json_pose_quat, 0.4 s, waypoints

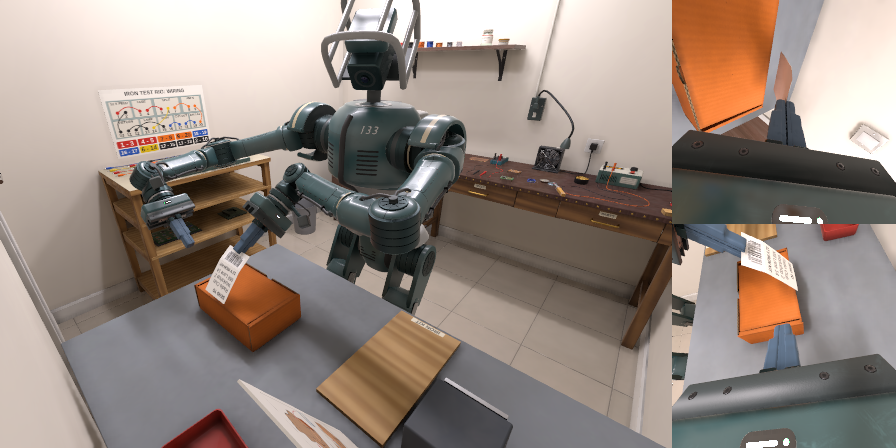R 523 -172 159, -4 77 -64, 100 5 0, 0. L 468 -22 176, 78 -11 -61, 62 4 79, 0. Base. Camera 789 576 551, -65 -62 -44, -69 73 0
{"right": {"position": [0.523, -0.172, 0.159], "rotation": [0.309, -0.624, -0.655, -0.293], "gripper": 0.000}, "left": {"position": [0.468, -0.022, 0.176], "rotation": [0.349, 0.640, 0.629, 0.269], "gripper": 0.000}, "base": [0.000, 0.000, 0.000]}

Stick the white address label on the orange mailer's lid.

{"left": {"position": [0.446, -0.023, 0.147], "rotation": [0.350, 0.643, 0.626, 0.267], "gripper": 0.001}, "base": [0.000, 0.000, -0.001]}
